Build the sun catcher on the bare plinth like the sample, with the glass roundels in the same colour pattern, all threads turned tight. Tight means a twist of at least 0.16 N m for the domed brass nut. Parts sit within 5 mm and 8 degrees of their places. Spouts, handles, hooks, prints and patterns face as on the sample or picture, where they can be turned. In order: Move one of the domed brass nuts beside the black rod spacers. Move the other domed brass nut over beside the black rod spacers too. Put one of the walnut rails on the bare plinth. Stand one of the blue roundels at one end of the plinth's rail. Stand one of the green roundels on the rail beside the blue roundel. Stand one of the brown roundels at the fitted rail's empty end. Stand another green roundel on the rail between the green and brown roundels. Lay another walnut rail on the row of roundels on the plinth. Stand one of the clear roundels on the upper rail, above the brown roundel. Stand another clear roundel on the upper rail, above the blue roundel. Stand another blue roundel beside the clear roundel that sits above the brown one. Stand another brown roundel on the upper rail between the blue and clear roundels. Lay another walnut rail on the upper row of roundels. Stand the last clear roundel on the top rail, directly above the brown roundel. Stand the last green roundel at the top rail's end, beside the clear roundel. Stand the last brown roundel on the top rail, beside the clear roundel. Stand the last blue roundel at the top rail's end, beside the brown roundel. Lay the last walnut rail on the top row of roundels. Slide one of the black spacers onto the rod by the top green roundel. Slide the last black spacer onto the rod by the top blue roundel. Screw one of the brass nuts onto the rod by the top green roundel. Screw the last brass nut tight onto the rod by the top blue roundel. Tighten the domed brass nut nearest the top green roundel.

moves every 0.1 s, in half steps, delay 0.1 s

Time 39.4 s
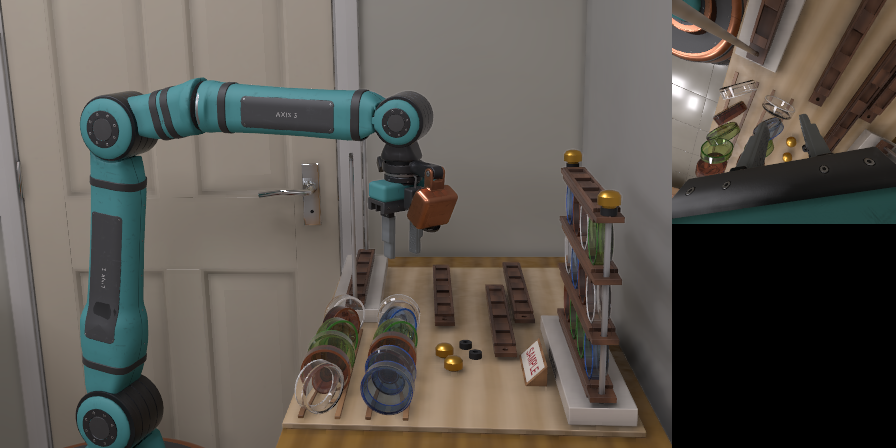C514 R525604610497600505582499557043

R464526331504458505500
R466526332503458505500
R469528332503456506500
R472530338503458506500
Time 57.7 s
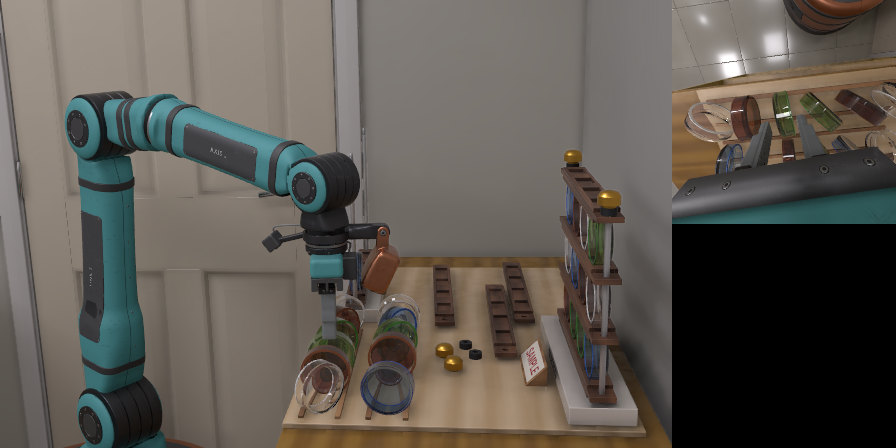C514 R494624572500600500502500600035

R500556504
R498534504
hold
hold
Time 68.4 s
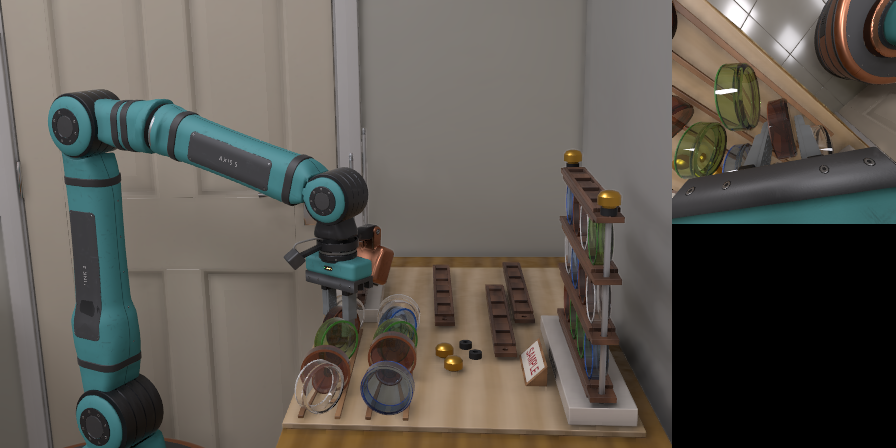C514 R498632601500600500428500569030

hold
hold
hold
R499488501
R499474501
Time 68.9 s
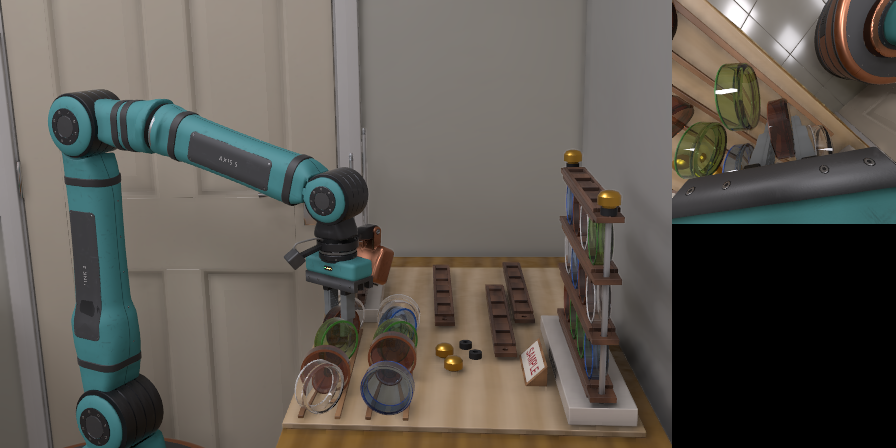C514 R498632601500600500428500569022

R504442504497506500500
R514406512496514501500
R532376524493532507500
R551362542490550513500
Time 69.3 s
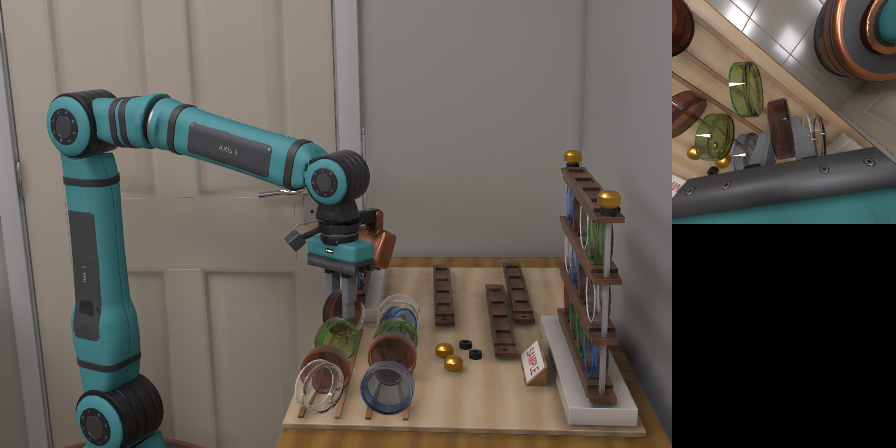C514 R500620603499600498433500574022

R567362560490570518500
R576370579488584521500
R577384596492594524500
R574402614495600524500
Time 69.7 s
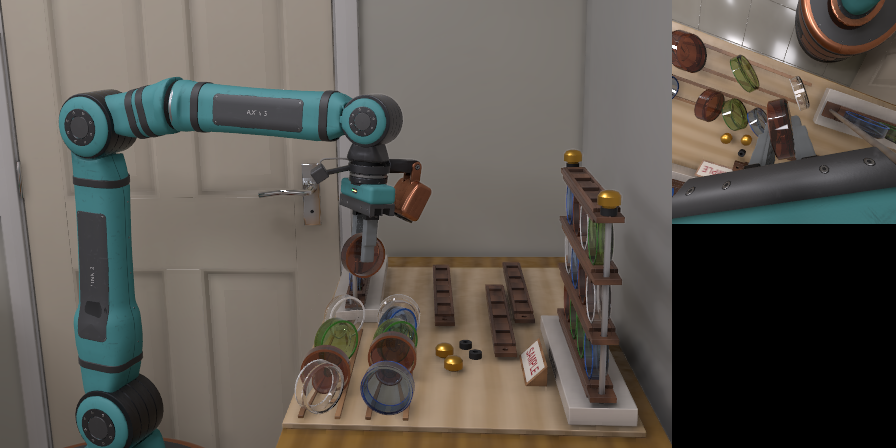C514 R512598614486599496470500595022

R565430634499604525500
R550462654502604523500
R531494667504604518500
R513518676506600513500
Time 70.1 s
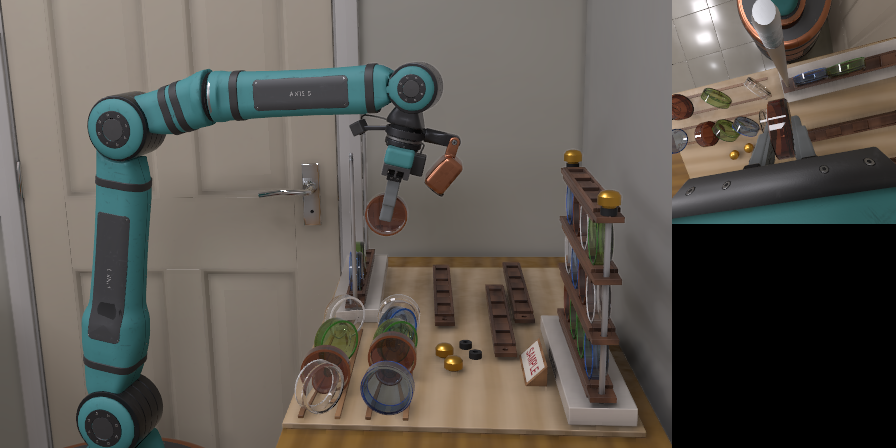C514 R521590637475597507527500596022

R498538677507598510500
R486548677508594508500
R480554674508594505500
R474552674507596505500
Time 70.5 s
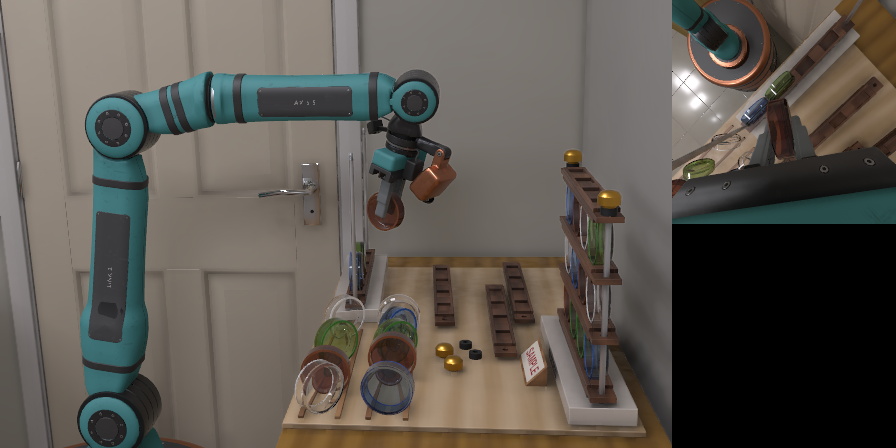C514 R521597665478595522572501569022

R470552671509598503500
R468552670509600501500
R468554658509596500500
R469560642508588501500
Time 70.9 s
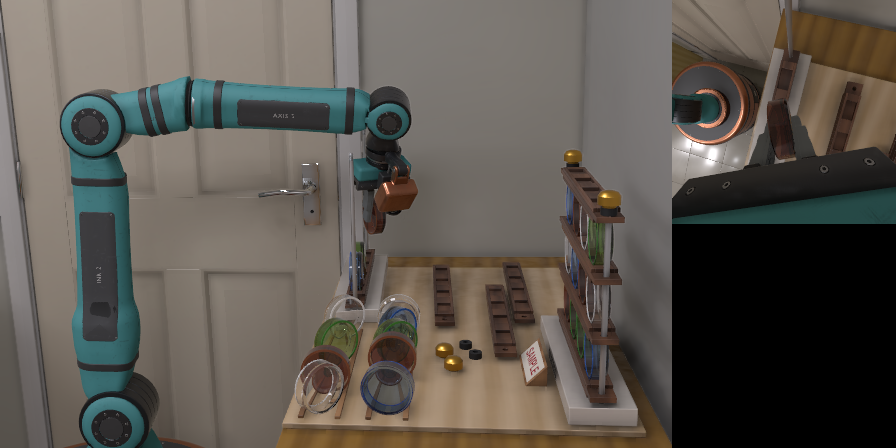C514 R516606693492594534598500521022

R477560608508570500500
R484558567506544501500
R492544532504522500500
R495526510
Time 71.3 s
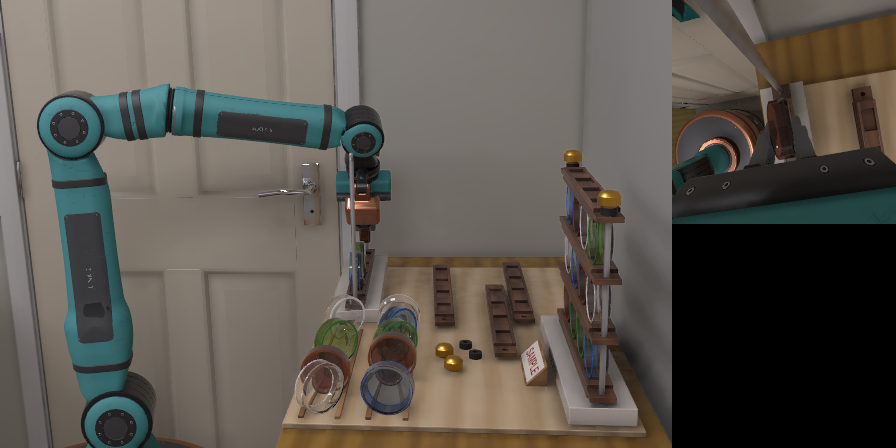C514 R513615707503593538600501490022

hold
hold
hold
hold
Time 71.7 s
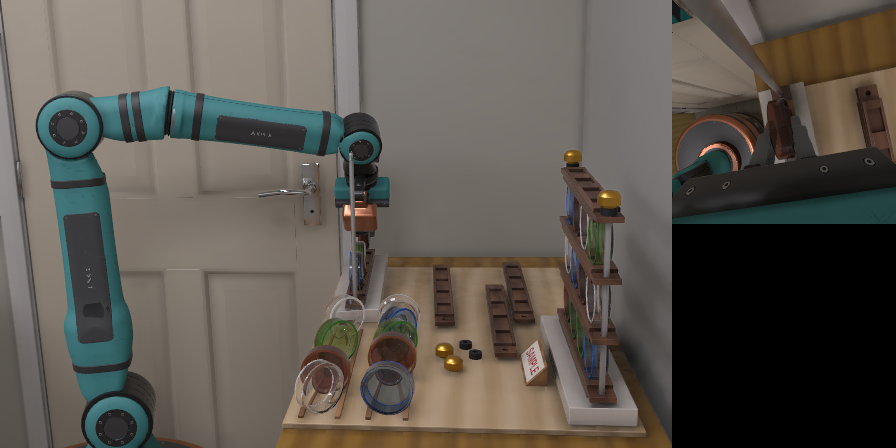C514 R513617707504592538599501489022

hold
hold
R498498498
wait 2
R498506498
R498514498
R498520498
R498518498
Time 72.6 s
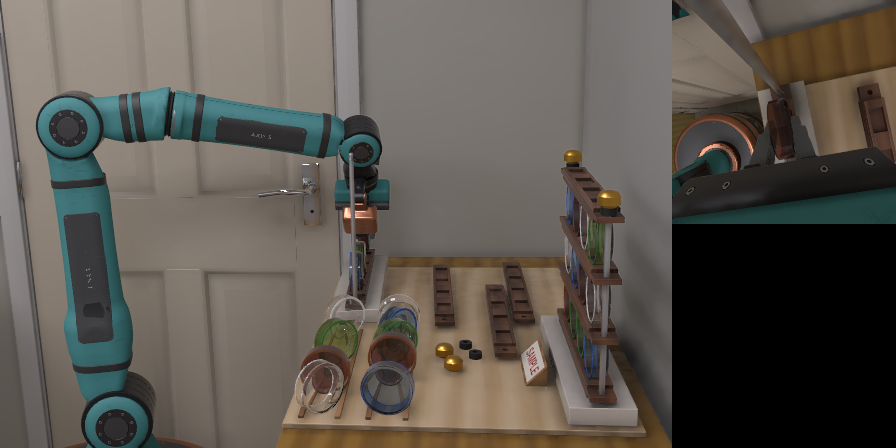C514 R513619707503592538599501489022

R498514498
R498512500
hold
hold
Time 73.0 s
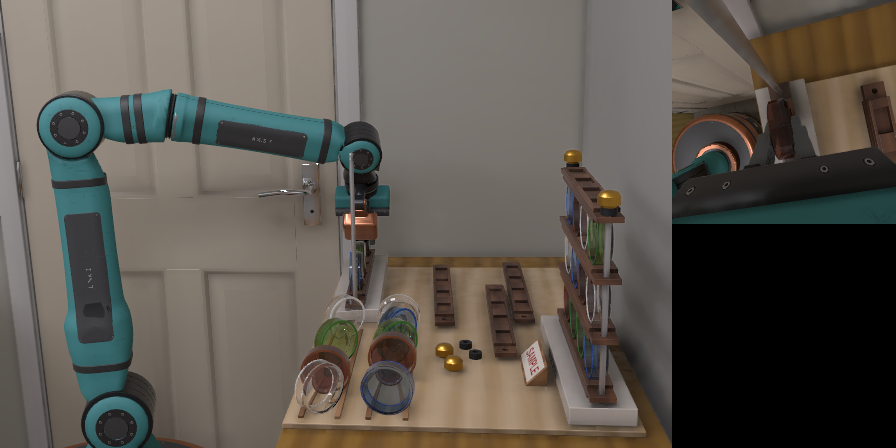C514 R513621707504592538599501489022

R498498498
hold
hold
R498498500500500500514
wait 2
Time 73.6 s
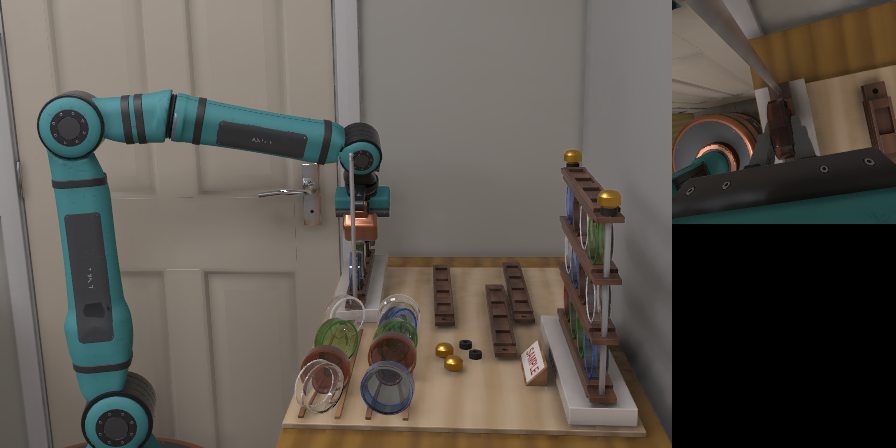C514 R513621707503592538599501489033

R498498498
R498490496
R497476490
R496446478
R494412460
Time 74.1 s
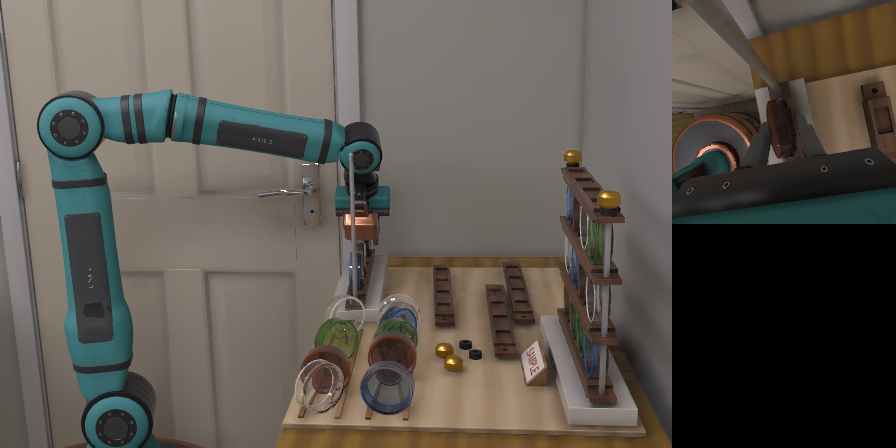C514 R513620706503592538599501489036

R497386434500488498500
R500380405500470498500
R508394375500448500500
R513416353498428500500
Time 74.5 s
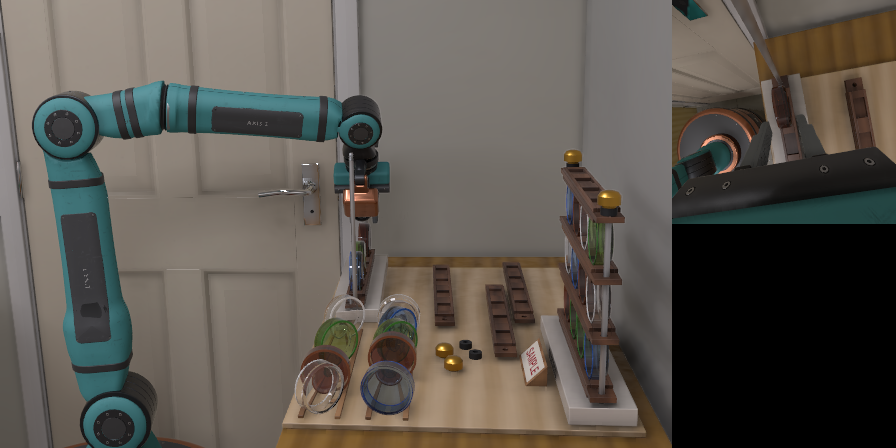C514 R513602695501592538600500498036

R518440338498414500500
R517458329496406500500
R518470325496400499500
R516476321496398499500
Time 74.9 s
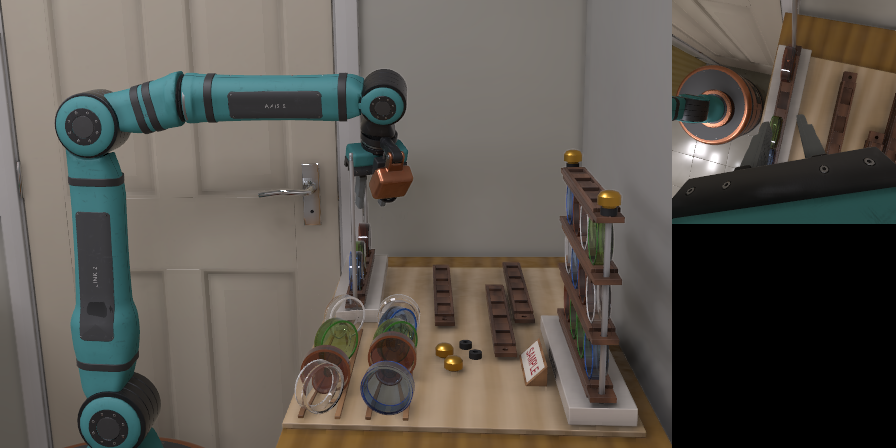C514 R516593669485593533590499543036

R511484320495398497500
R503490317494398495500
R491502317493398490500
R476516320492398486500
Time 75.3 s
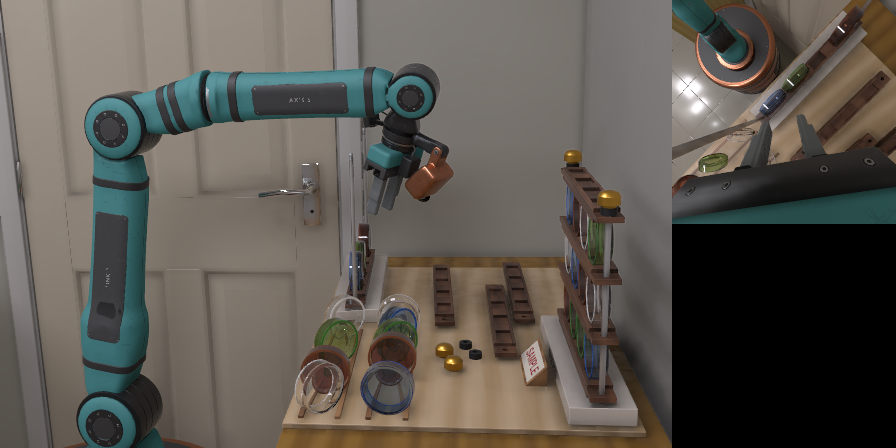C514 R518590640472594518553499585036

R461532326492400480500
R446548337493402475500
R436562348498404472500
R426574359502406470500
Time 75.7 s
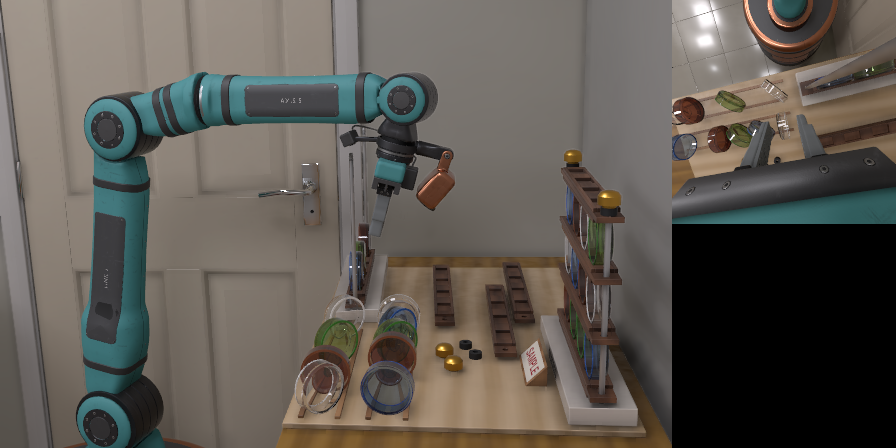C514 R512596612478598501500499600036

R424580373504412470500
R424584389507420473500
R436578413508436477500
R454566441505456485500
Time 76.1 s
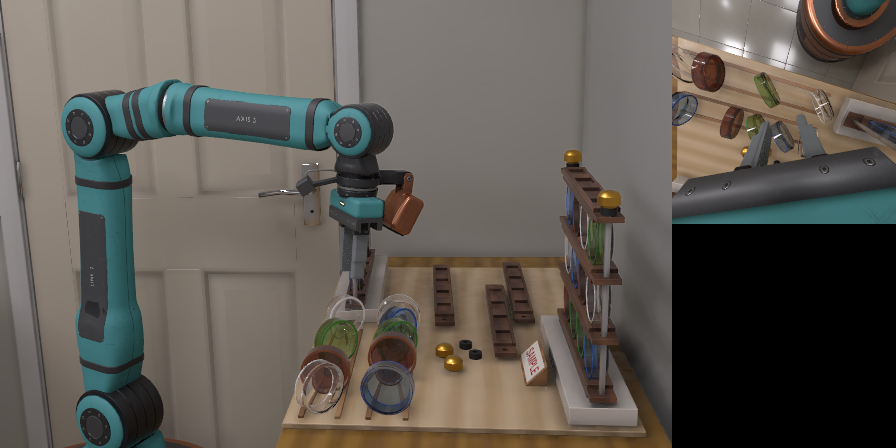C514 R500608592494600499453499588036

R473546468503474490500
R487524487
hold
hold
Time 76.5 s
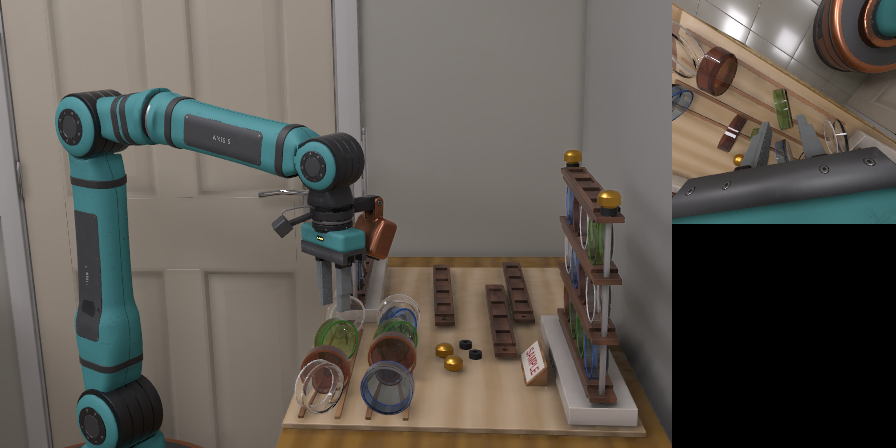C514 R496616586500600501440500580036

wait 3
R498498503
R499498504
hold
hold
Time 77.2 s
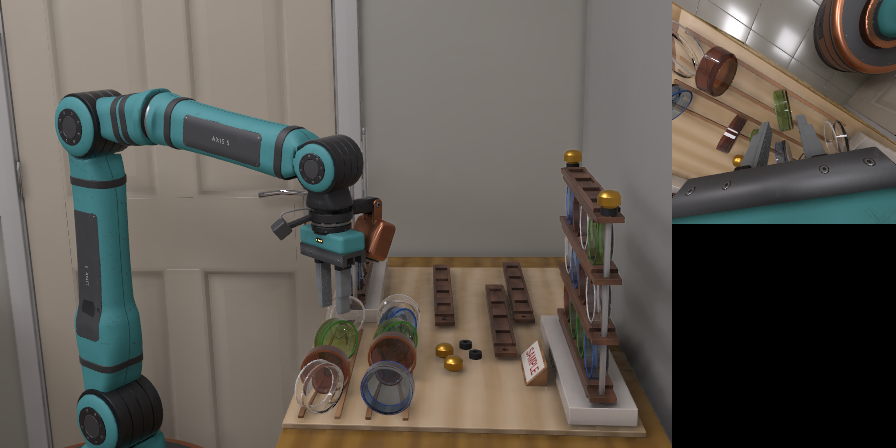C514 R496616586500600500440500580036

hold
R499514502500502500500
R499532502
R498556503
R498570503500502500500
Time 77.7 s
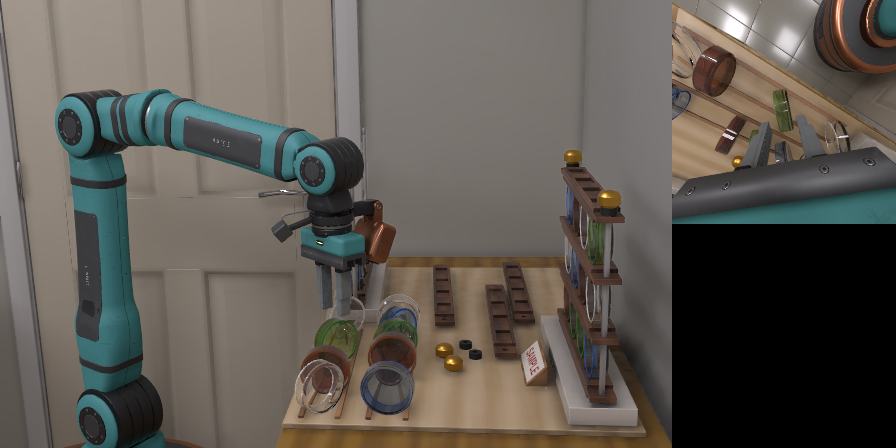C514 R496619586500600500441500580036

R499570502
R497558500
R497536500
hold
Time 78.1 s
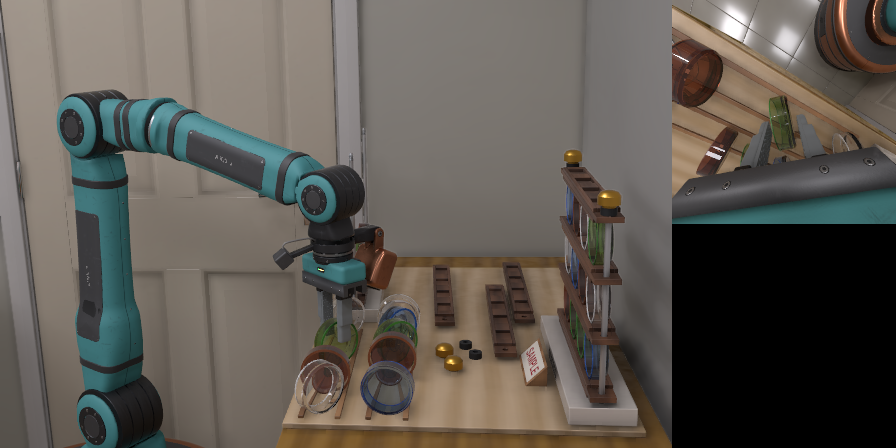C514 R496630586500600500441500581036

hold
hold
hold
R499498502500500500464
hold
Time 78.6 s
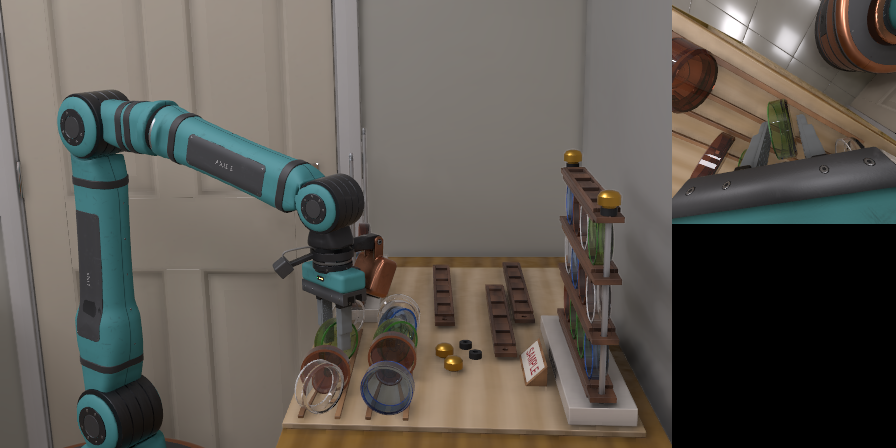C514 R496632586500600500441500581036

hold
hold
R499490502
R499476502
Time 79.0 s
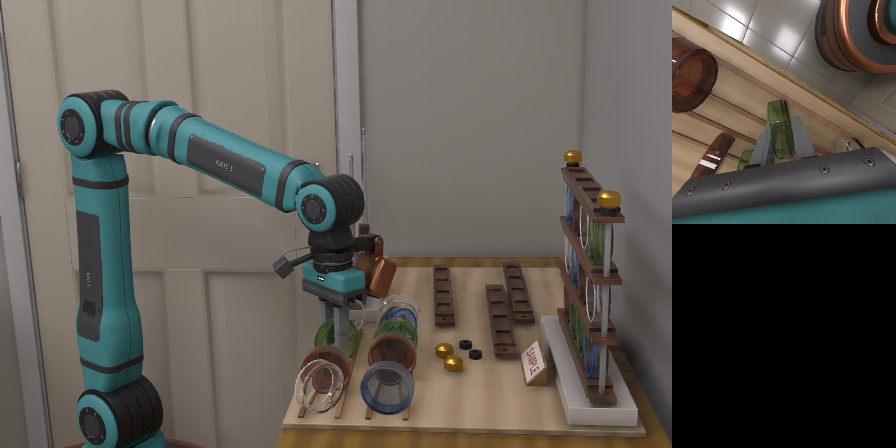C514 R496632586500600500441500581022

R505448506498506499500
R515416516498514499500
R536392536498530499500
R557382558500548500500
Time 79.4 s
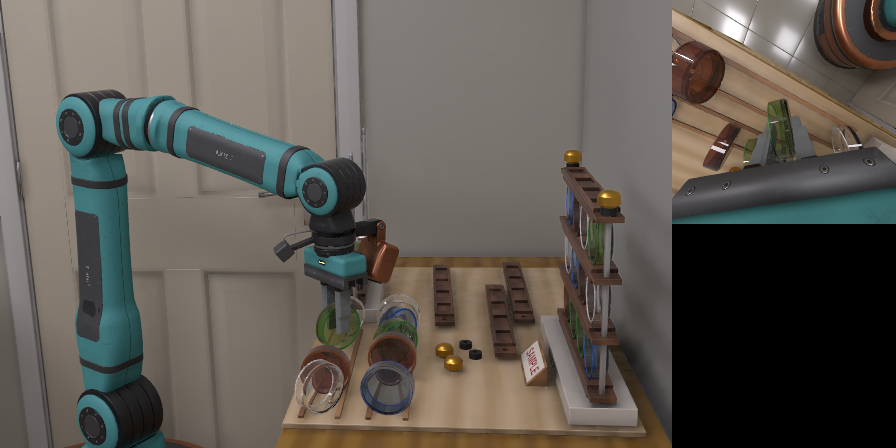C514 R498621588500600500447500585022

R574382577500566500500
R582386593502576501500
R582390605500582500500
R576394613500584500500
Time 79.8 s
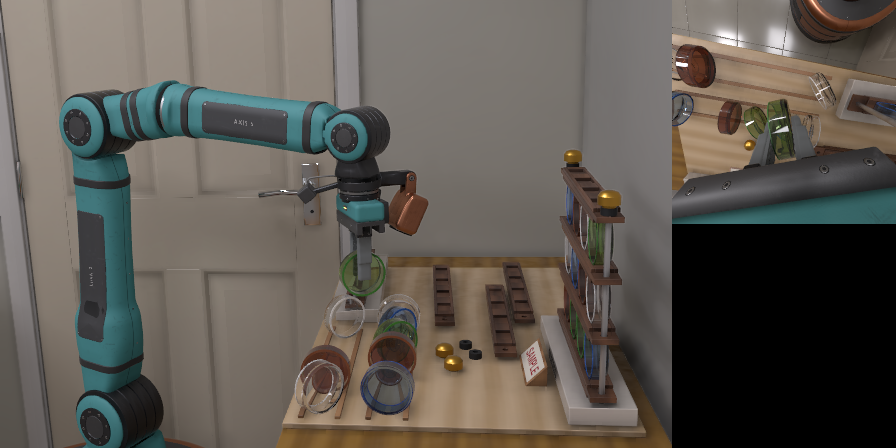C514 R511602602500600500484500599022

R567400623500584498500
R556404631500586498500
R543414641502588498500
R529426649502590500500
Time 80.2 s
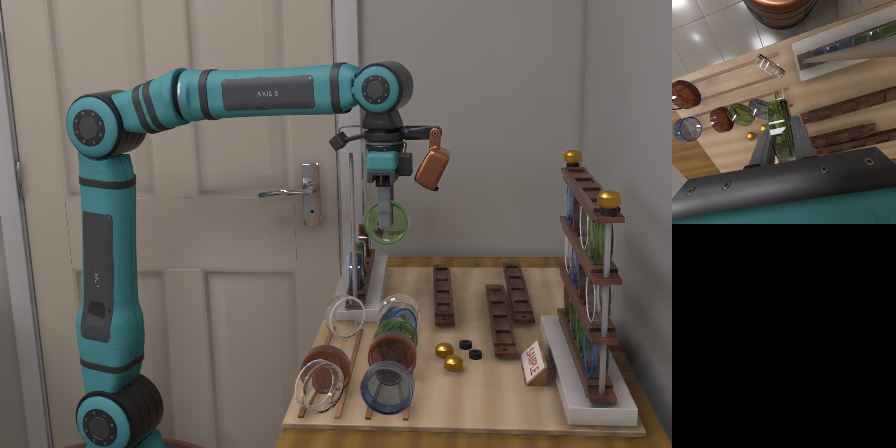C514 R521587622500600499531501595022

R514448656502592499500
R499470660502594499500
R484496663502594499500
R472522661502594499500
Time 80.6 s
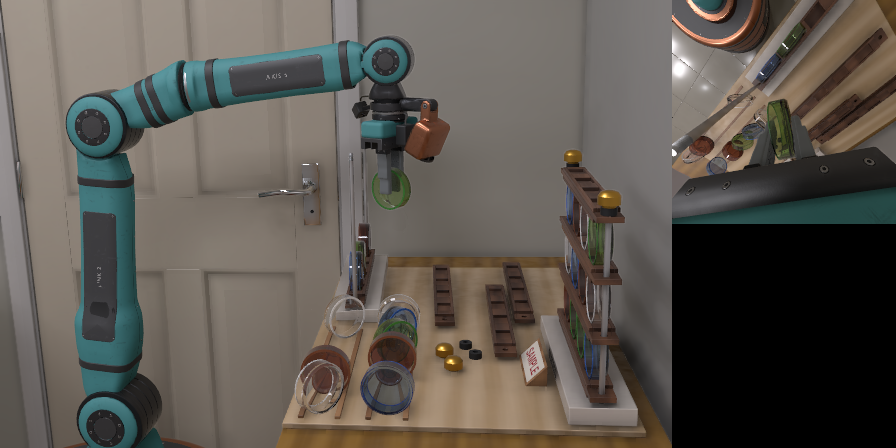C514 R523581648500600499575500566022

R464548655501592501500
R459570646502590501500
R454588636502584501500
R452604625503578499500
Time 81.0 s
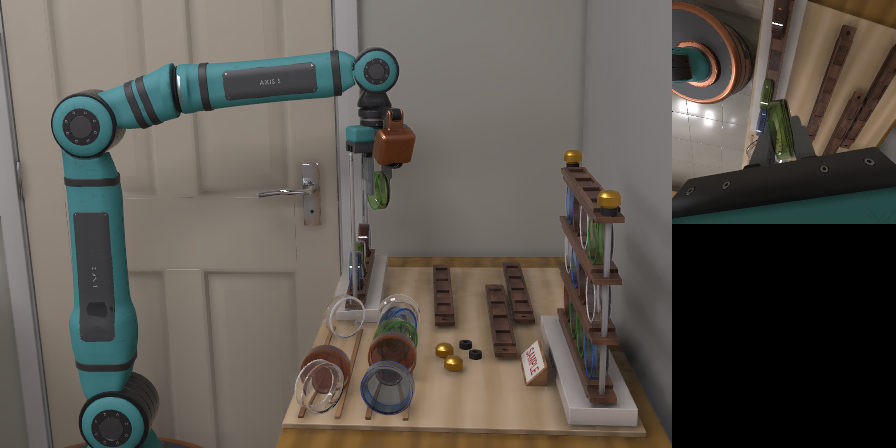C514 R517590672500600499598501521022

R457614601502564498500
R466620573502546500500
R479610542502528500500
R489588519
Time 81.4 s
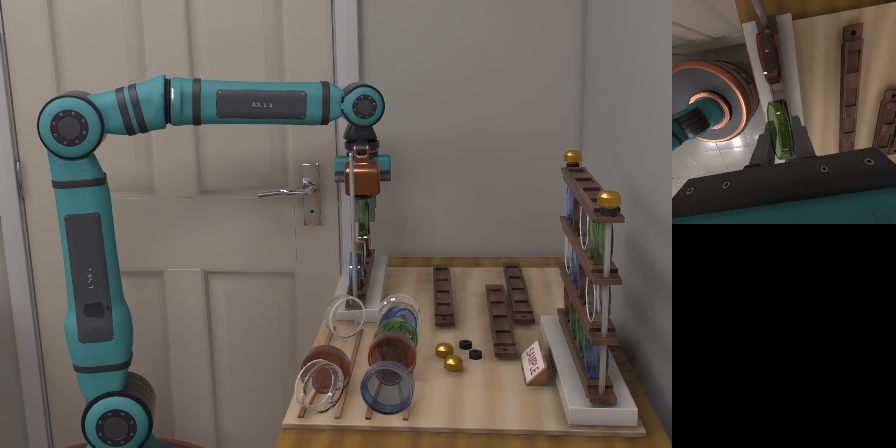C514 R512609687500600500600500491022

R495556506
R496528500
hold
hold
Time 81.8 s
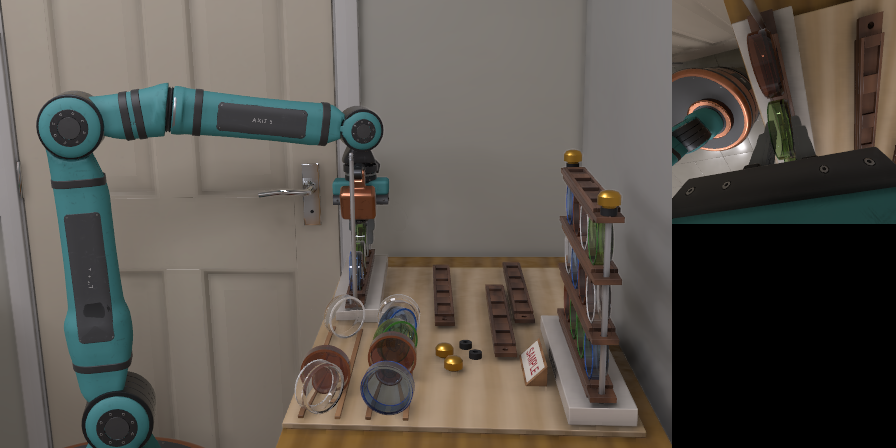C514 R511616688500600501599500489022

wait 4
R498498496
hold
hold
hold
